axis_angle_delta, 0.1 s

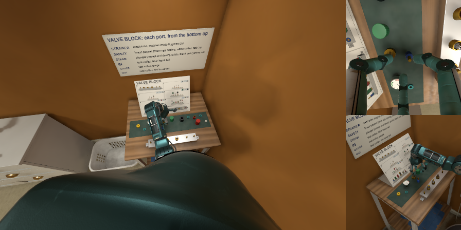R 485 236 101, 1 -5 -100, -99 17 -2, 46, tips 0 -32 152, 27 15 152, -27 16 153. Base. Head 20 57. Camera 97 24 844, 51 18 -84, 34 -94 0

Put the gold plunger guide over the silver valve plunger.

position: 3.1 1.8 -0.4; rotation: 0.55 0.20 0.81 4.3; gripper: 4.6; thumb: 0.0 0.0 0.0; index: 0.0 0.0 0.0; middle: 0.1 -0.1 0.0
base: 0.0 0.0 0.0
